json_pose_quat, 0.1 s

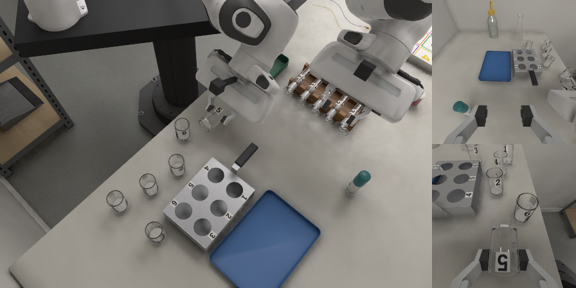R 581 73 853, 47 -63 -62, -80 -60 0, 35. L 699 293 991, 57 -67 -47, -76 -65 0, 45. Camera 1028 -18 1589, -44 9 -89, 17 99 1
{"right": {"position": [0.581, 0.073, 0.853], "rotation": [0.193, 0.805, -0.402, 0.391], "gripper": 0.035}, "left": {"position": [0.699, 0.293, 0.991], "rotation": [0.216, 0.778, -0.359, 0.467], "gripper": 0.045}}

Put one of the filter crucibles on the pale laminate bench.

{"right": {"position": [0.581, 0.072, 0.869], "rotation": [0.195, 0.804, -0.403, 0.392], "gripper": 0.027}}
